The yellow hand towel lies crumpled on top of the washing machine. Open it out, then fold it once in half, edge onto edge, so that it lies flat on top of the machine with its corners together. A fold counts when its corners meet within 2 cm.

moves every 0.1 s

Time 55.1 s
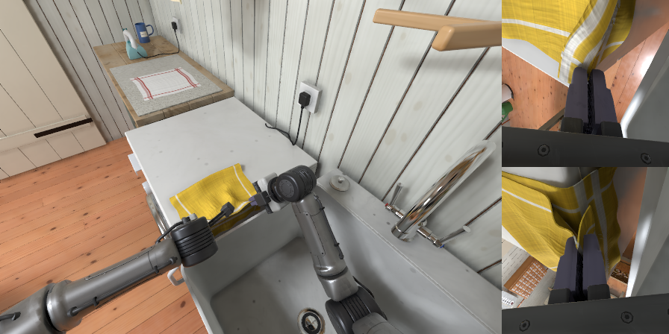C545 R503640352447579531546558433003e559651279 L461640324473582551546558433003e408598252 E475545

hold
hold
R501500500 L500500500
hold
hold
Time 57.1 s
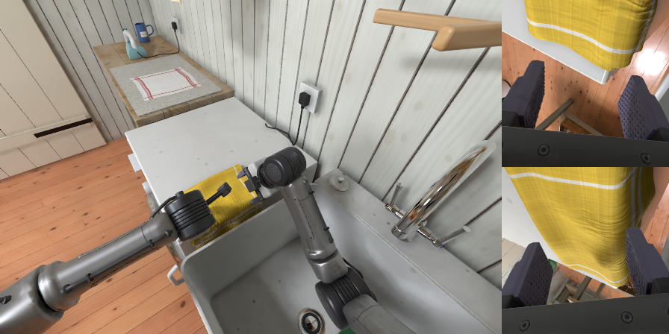C545 R498629355455583534548554431070e553644287 L460629329472584547548554431071e410592255 E475545

hold
hold
hold
hold
hold
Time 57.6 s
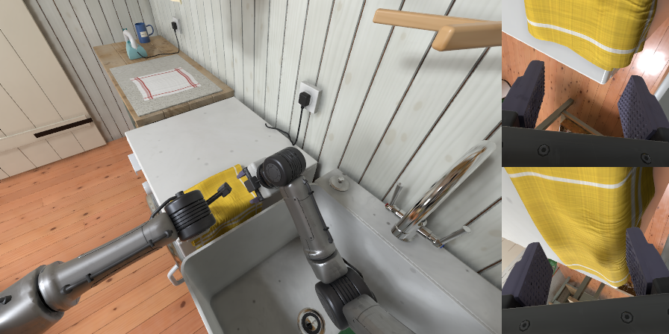C545 R498629355455583534548554431070e553644287 L460629329472584547548554431071e410592255 E475545

hold
hold
R497500506502500500500 L497500507501500502500
R492500513504501501500 L494500515503499503500
R485501525509503502500 L490502528506499505500
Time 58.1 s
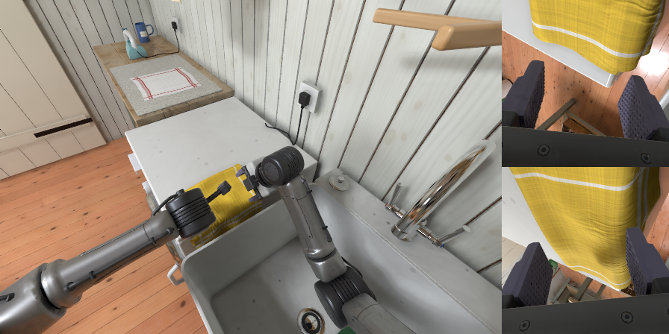C545 R497629358455581536547556432070e553643288 L458629332470582548547557432071e411591256 E475545

R481503533512504503500 L487504536509499508500
R483506531514504504500 L486506533510499509500e513498508
R487508523513503504500 L489508524509499508500
R492512513508502502500 L493511514506499505500
R495514506504501501500 L496515507503500502500
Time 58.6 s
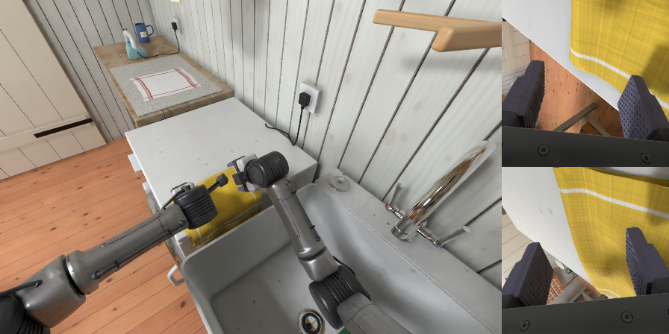C545 R489633371453570554540571442070e550643287 L453633345459570558540571442071e417592259 E475545

R498513504 L497514504
R499512502 L499512502
R500508501 L500508500
R500504501 L500503501
R496501506 L496501506
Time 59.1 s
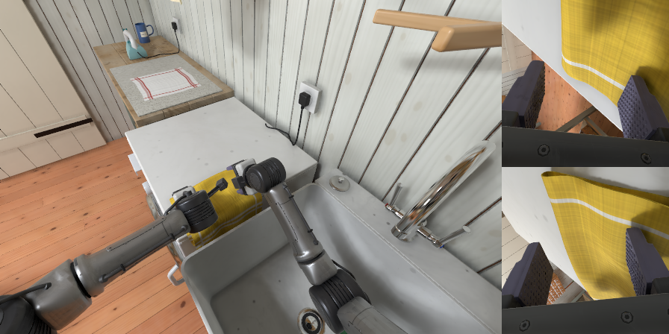C545 R489638372453569555540572443070e550644286 L452638347459570559539572443070e417595258 E475545

R491501513 L491501513
R484501522 L484501522
R480501529 L479501529
R477501532 L477501533
R477501532 L477501533
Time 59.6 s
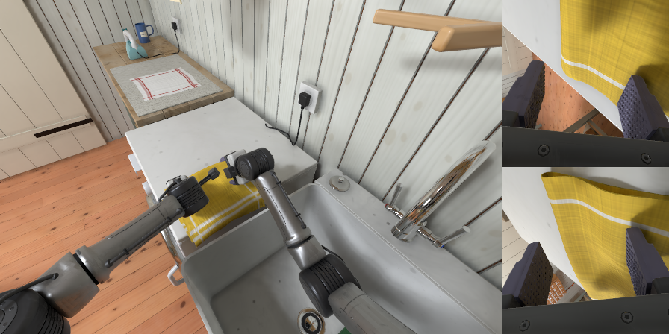C545 R481638383453569555540572443070e542636293 L444638358459570559540571442070e422594261 E475545

R478501532 L477501532
R479501531 L478501531
R482500525 L482501526
R487500518 L487501518
R493501509 L493501509
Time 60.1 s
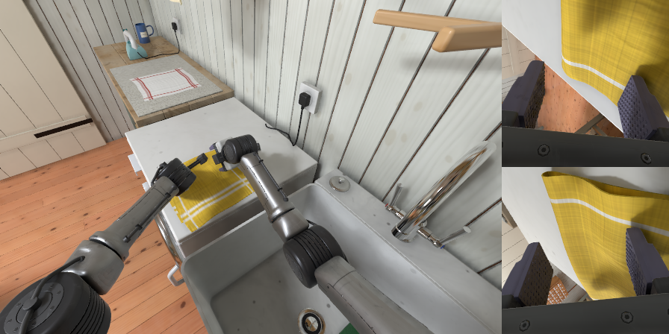C545 R471637397453569555540572443070e533619301 L435638372460570559539571442070e435593266 E475545

hold
hold
hold
R499500502502500502500 L498501501502500502500
R498500503504500503500 L497500503504500503500
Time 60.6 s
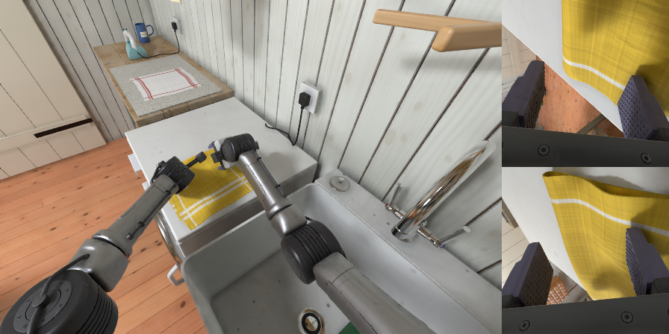C545 R470637398453568556539573444070e532618302 L434638373459569560539572443070e437593266 E475545

R497499504506501504500 L496500505506499504500
R496499505507501505500 L496500505507499505500
R496499506507500505500 L496499505508500505500
R496499506507500505500 L496499505507500505500
R497499505506500504500 L496500505506500504500
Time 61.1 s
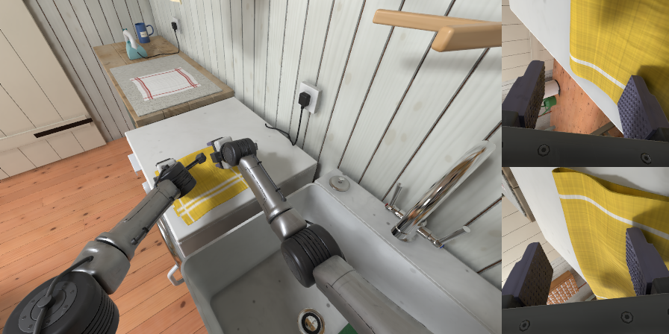C545 R468636401448558563533581452070e532619301 L432637376454558567533581452070e437594266 E475545

R498498504505500504497 L497500505505500504500
R500494501502500502500 L498500503504500502500
R504489496498500499493
R513489487493500495500e512508500
R524494477489500492489
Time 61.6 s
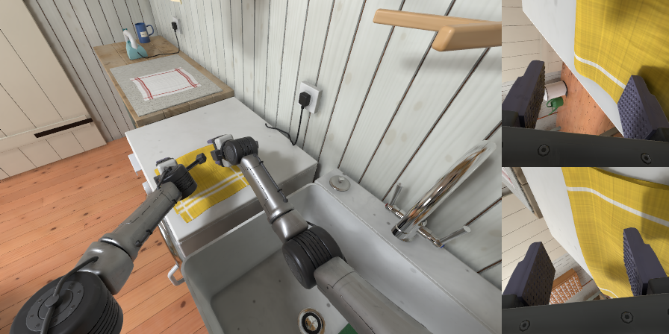C545 R470633400448558563533581452063e534621301 L431636377452553570530585456070e439595266 E475545

R533500468487500491500
R535503462487500491497
R534505462488499492500
R531506466488499492500
R523512476490500493500
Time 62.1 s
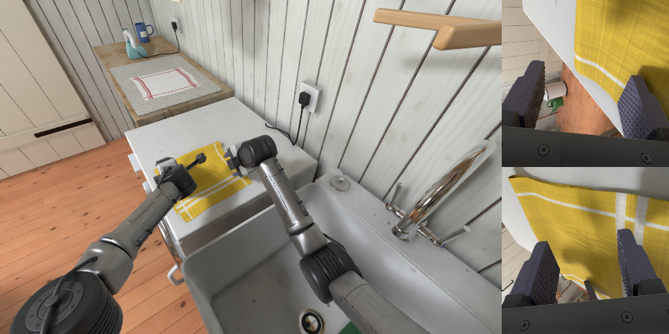C545 R487634382458577548544564437056e545632296 L431636377452553570530585456070e438595266 E475545

R514517485493500495500
R506517493496500498500
R502513497
R500507500
R500503499
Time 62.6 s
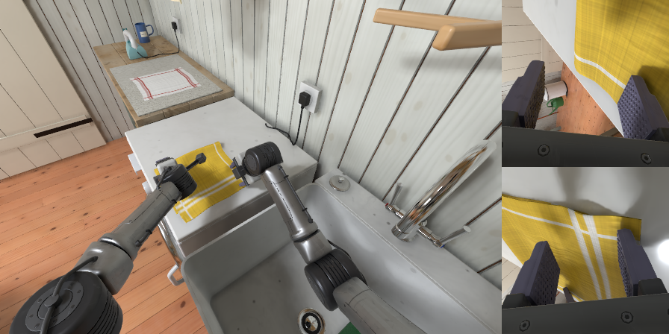C545 R490640379461581543546558433056e547635294 L431636377452553570530585456070e438595266 E475545

R502502496
R504502494
R506501492
R507501491
R506501491
